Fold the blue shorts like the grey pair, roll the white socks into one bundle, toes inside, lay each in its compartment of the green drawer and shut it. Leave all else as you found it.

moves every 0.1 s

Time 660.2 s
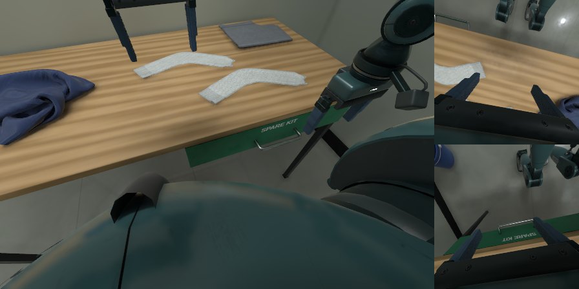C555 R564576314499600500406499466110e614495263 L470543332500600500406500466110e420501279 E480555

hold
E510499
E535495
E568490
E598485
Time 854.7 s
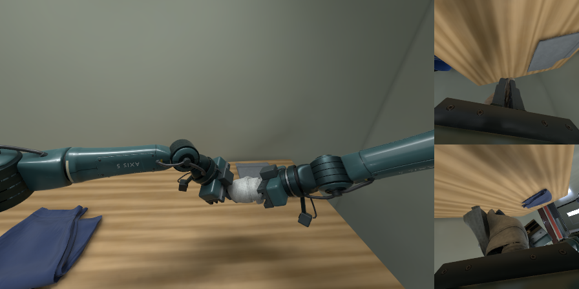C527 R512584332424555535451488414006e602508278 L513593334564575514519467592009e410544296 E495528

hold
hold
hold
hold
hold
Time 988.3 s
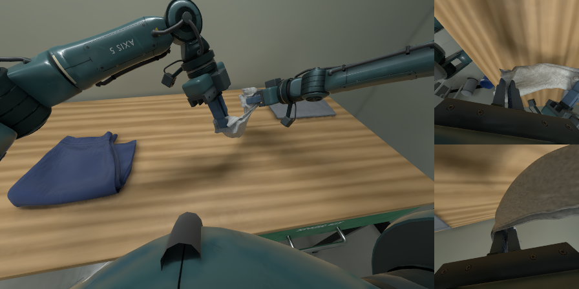C546 R526579375442555560423486438006e599509293 L502567325539590482543500590008e420533297 E491546

R495500494509489491500 L500501496
R494500494509489491500 L499500496500500499500
R494500494510489491500 L500500496500500498500
R494500495510489491500 L500500496
R494501495510489491500 L500501496499500499500
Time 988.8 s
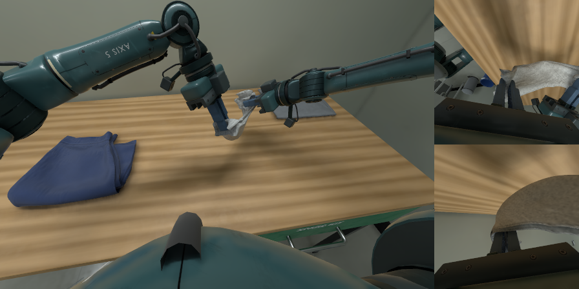C546 R523579372439555558437511423006e599509293 L502567323541589481543500590008e417534296 E491546

R494500494510488490500 L500500495
R494500493510489491500 L499500495499500499500
R494499494511489491500 L499500496
R495501494511489491500 L500501496
R494500494510488491500 L500501496500501499500
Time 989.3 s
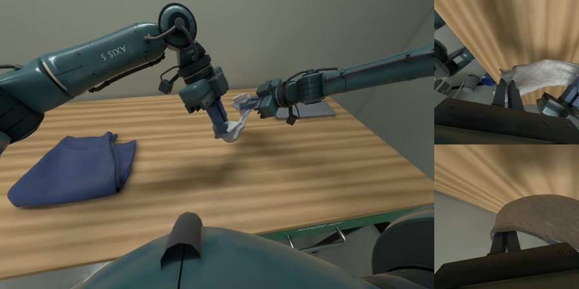C546 R520579369437555555456534417006e599509293 L502567321542589480543500590008e416535296 E491546

R494500494510488491500 L499501496
R494500494511489491500 L499501496499500499500
R494500493511489491500 L500500496499499499500
R495500493511488491500 L499500496499500499500
R494500493511488491500 L498500496500500499500
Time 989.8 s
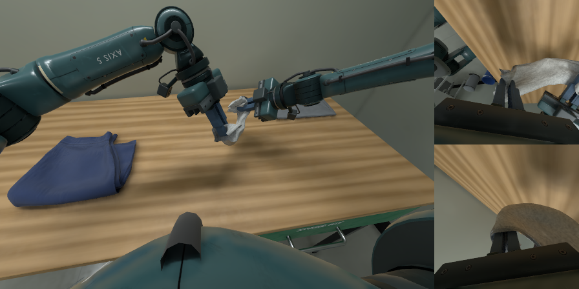C546 R517579365435555552485558420006e599508293 L501567319543588479543500590008e414536295 E491546

R494500493512488492500 L499501496500500499500
R494500493512488492500 L499500497499500499500
R495500493512488492500 L498500497499500499500
R494500493512488491500 L498500497
R494500493511488491500 L498500497500499498500
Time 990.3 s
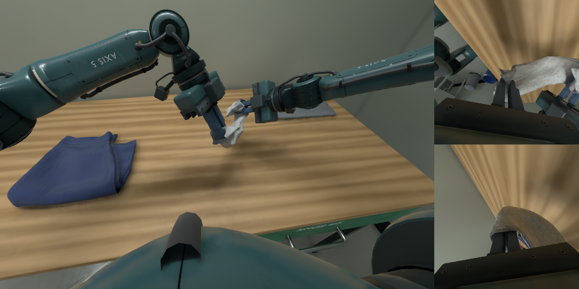C546 R514579362432554549509573432006e599509293 L501568317545587479543500591008e412537295 E491546

R495500493512488492500 L498500497
R495500493512488492500 L498500497499500499500
R495500493512488492500 L498500497499500499500
R494500492512488492500 L497500497
R494500492513488492500 L497500497499499499500
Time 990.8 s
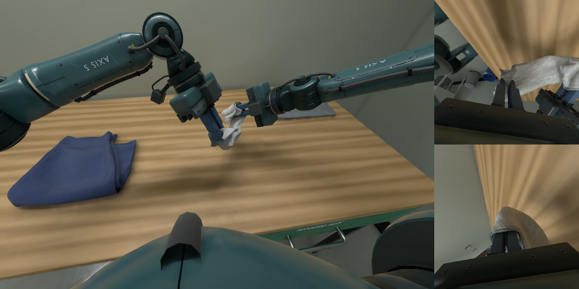C546 R511579357430555546537583457006e599508293 L499568315547585479542500591008e409538294 E491546

R495500492513488492500 L497500496
R495500492513488492500 L497501496500500499500
R495500492513487492500 L497501497500500499500
R495500492513487493500 L497500497499499499500
R495500492512488493500 L497500497499499499500
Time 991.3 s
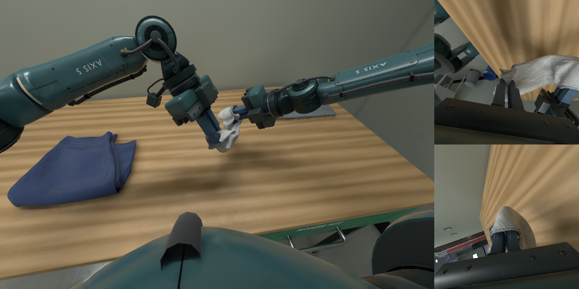C546 R508579353428555543556582489006e599509293 L498568313549584478540500592008e407539293 E491546

R496500493510490494500 L497500497
R497500495508493496500 L497500497500500499500
R498500498504496498500
hold
R500500500
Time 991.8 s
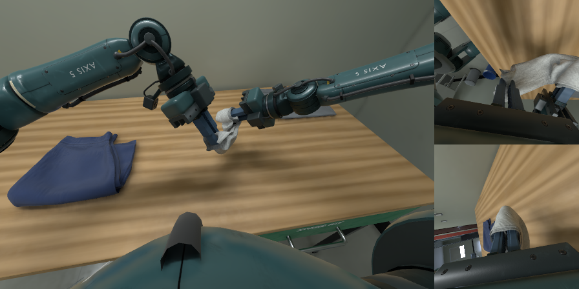C546 R506579351427555541562579505006e599509293 L497568312550584478540500592008e405540292 E491546

hold
hold
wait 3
R499500499503498498500 L498501500
R498500497506495497500 L495501500
R497500495509492495500 L493501501
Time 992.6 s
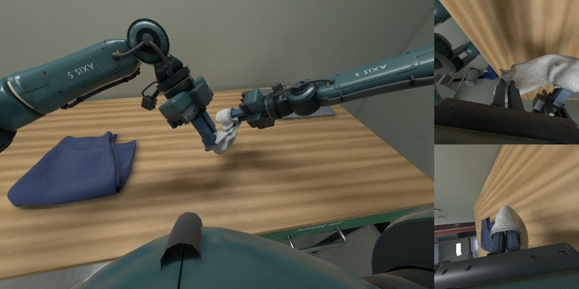C546 R506579350427555540564576512006e599508293 L495568312550584478540500592008e404540291 E491546

R497500494510491495500 L492500501
R496499494511490495500 L492500501
R496500494511490494500 L492500501
R497500494511490494500 L492499501
R497500494511490495500 L492498502
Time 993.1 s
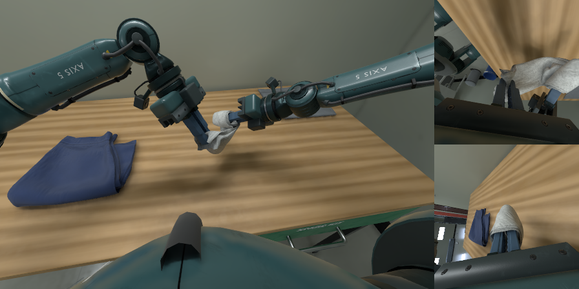C546 R504579347425555538567564539006e599508293 L491568313550584478540500592008e401540290 E491546

R497500495511490495500 L492497502
R497500495511491495500 L493497502
R497500495511491495500 L493497502
R498500495510491495500 L493497503
R498500496510491495500 L493496504
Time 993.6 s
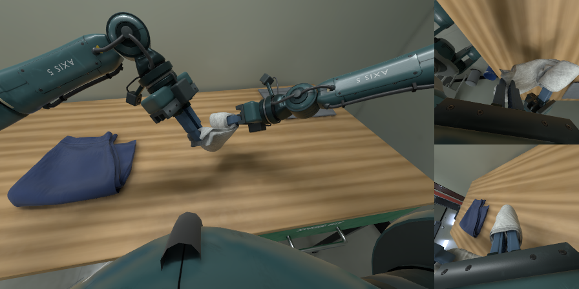C546 R503579344424555536563547561006e599509293 L487567314550584478540500592008e399540288 E491546

R498500496511491495500 L493495504
R498500495511491495495 L494495504
R498500495511491495500 L494495505500499500500
R498500496511491495500 L494495506
R498500497511491495500 L494494506
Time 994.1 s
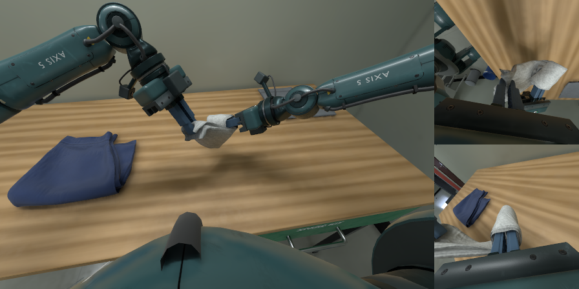C546 R501579342424555534555527579004e599508293 L484564317550584479539500592008e398539288 E491546

R498500497511491496500 L495494507
R498500496511491496500 L496494508500499500500
R499501496511491495500 L498495510
R499500496511491495500 L498495511500499500500
R499500497511491495500 L499496512
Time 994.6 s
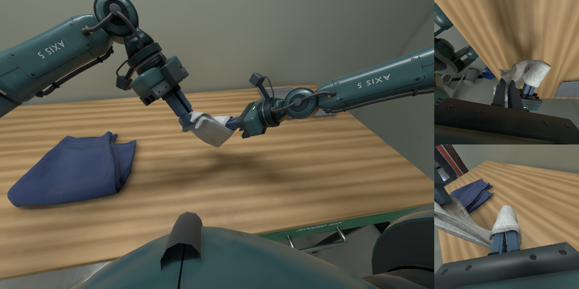C546 R501579340423555533542505590004e599508293 L482561322551584479538500593008e399537289 E491546

R499500497511491496500 L500497512500499500500
R499500497509493497500 L501498510
R499500498506495498500 L502499508
R499500499503497498500
hold
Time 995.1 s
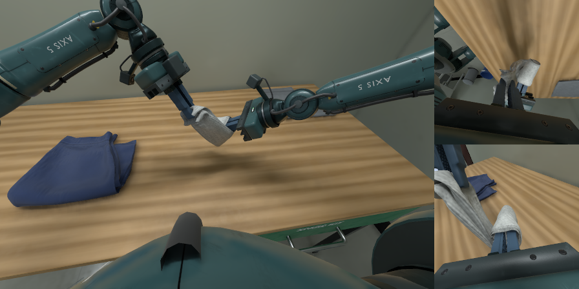C546 R500579339423555532533493594004e599509293 L483560326551584480537500593008e402536290 E491546

hold
L499500500500499500500
hold
hold
R500500500502499500500 L501498504
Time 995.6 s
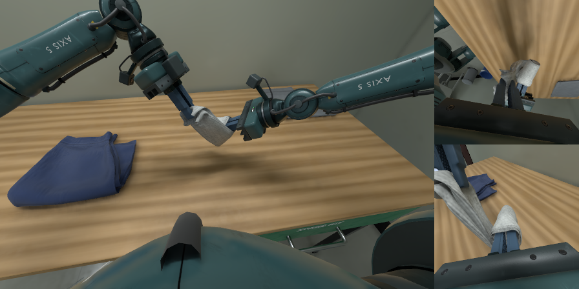C546 R500579339423555532533493594004e599508293 L483560326551584480536500593008e402536290 E491546

R500500499503498499500 L502496509
R499500498503497499500 L503496513
R499500497503497499500 L504496514
R499501497503497499500 L504497515
R499500498503497498500 L505498515
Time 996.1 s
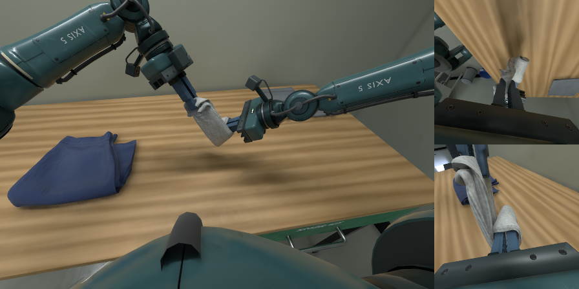C546 R499579338422555531529487595004e599509293 L484559334551584480536500593008e407535293 E491546

R499500498503497498500 L506500515
R500500498503497499500 L507501515
L508503515
R500501499502498499500 L509504515
L509505514
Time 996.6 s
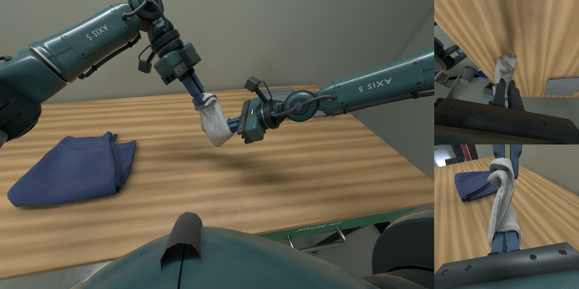C546 R499580338422555530525483595004e599509293 L489560342551584480536500593008e416534296 E491546

R500500500502499499500 L509506514
R500500500502499499500 L510507513
R500500500502498499500 L510508511
L510509509
R500500499501499500500 L511510508
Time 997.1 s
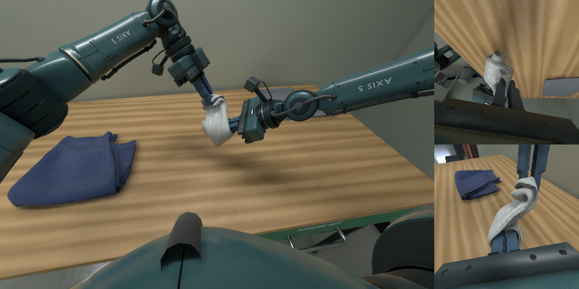C546 R499579338422555530523480595004e599509293 L494564348551584480537500593008e425534298 E491546

R500500499502499500500 L510511507
L509511505
L508509503
L506507502
hold
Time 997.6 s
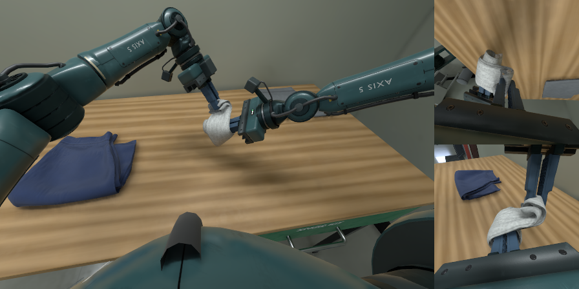C546 R500579338422555531523479595004e599509293 L498569350551584480537500593008e430536299 E491546

hold
hold
hold
hold
hold
R499500499
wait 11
L501502502
L501503505
L501504506
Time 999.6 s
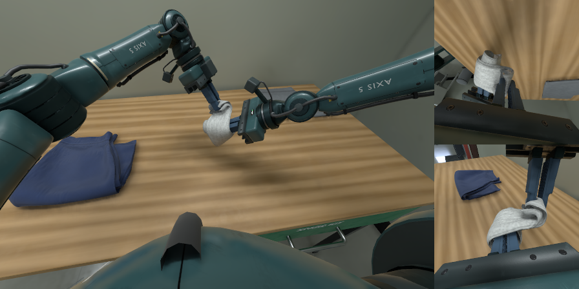C546 R499579338422555531523479595004e599509293 L498570350551584480536500593008e431537299 E491546

L500503506
L500503505
L501502504500500500507
hold
L500500502501500500511
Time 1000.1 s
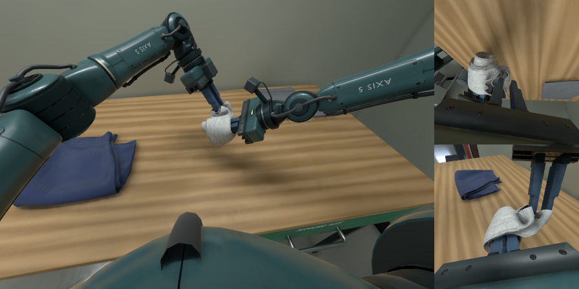C546 R499580337422555530522479595004e599509293 L499572353551584479537501593015e434537300 E491546

L500501501
L500501501500500500507
hold
L500500501500500500513
L498499499
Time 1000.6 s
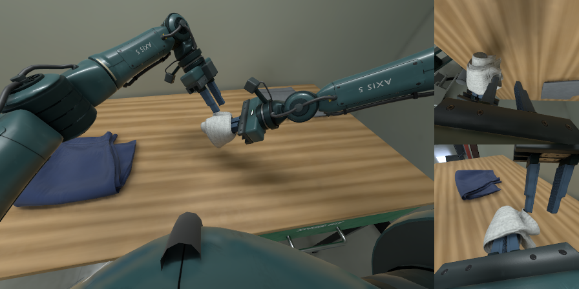C546 R499580337422555530522479595004e599509293 L499572353551584480537500593034e435537300 E491546

L496497497500500500518
L492496495
L489495494500500500518
L489495493
L490496493500500500515
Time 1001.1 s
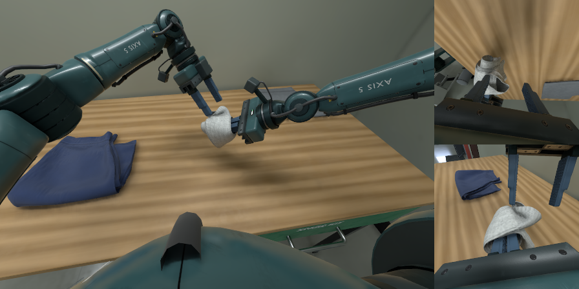C546 R499579338422555530522479595004e599509293 L495570351551584480537500593070e428537299 E491546

L491498492
L491499491500500500511
L492499490
L493500490500500500511
L494500492
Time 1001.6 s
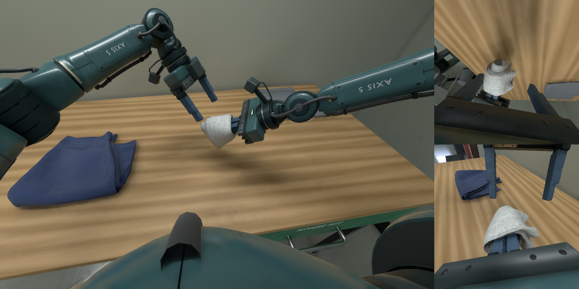C546 R499579338422555530522479595004e599509293 L490569345551584480537500593099e419538297 E491546

L495500494
hold
hold
L500500500
hold
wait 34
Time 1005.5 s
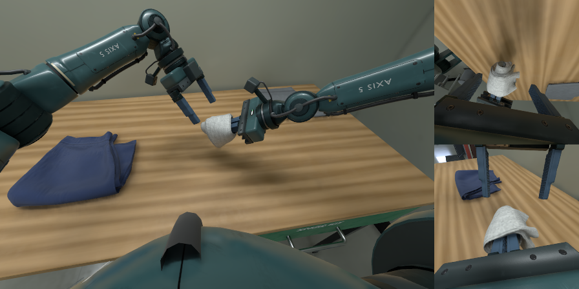C546 R499579338422555530522479595004e599509293 L489569344551584480537500593100e417538296 E491546

L502505495500500500497
L504510491500500500494
L506514489
L507516489
L508518491
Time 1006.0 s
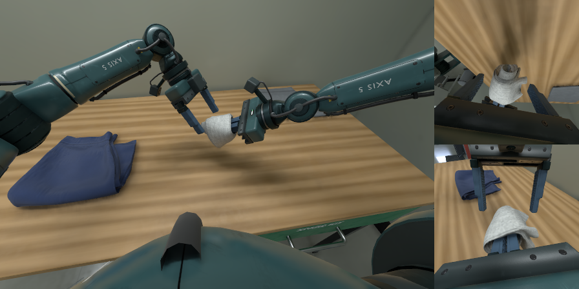C546 R499579338422555530522479595004e599509293 L491575339551584480537500593094e414541296 E491546

L509519492
L512519493
L513520494500500500497
L512519495
L511518496
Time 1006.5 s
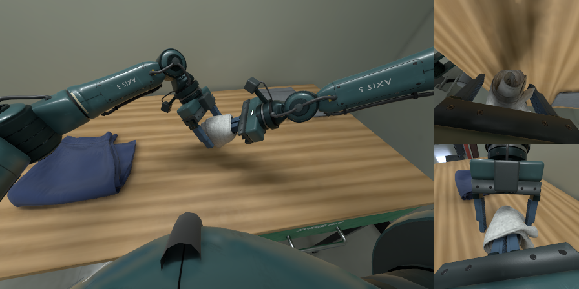C546 R499579338422555530522479595004e599509293 L498586335551584480537500593091e416547296 E491546

L509514497
L506509498
L503504499
hold
L500500500
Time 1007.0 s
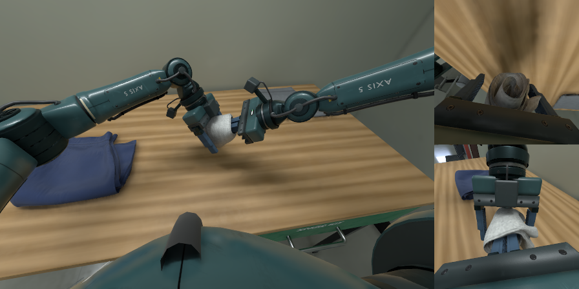C546 R499579338422555530522479595004e599509293 L500589335551584480537500593091e417549296 E491546

L499500500500500500489
hold
L500501500
hold
L500500500500500500490
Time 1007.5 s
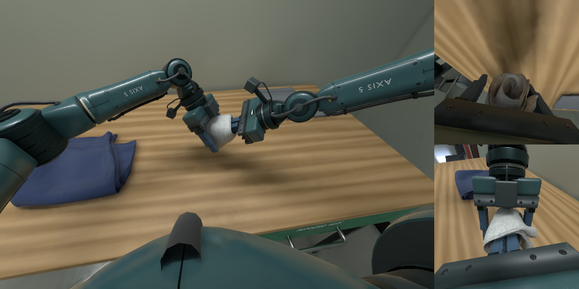C546 R499579338422555530522479595004e599509293 L500590335551584480537500593076e417549296 E491546

L500500500
hold
hold
L500500500500500500490
hold
L501500500
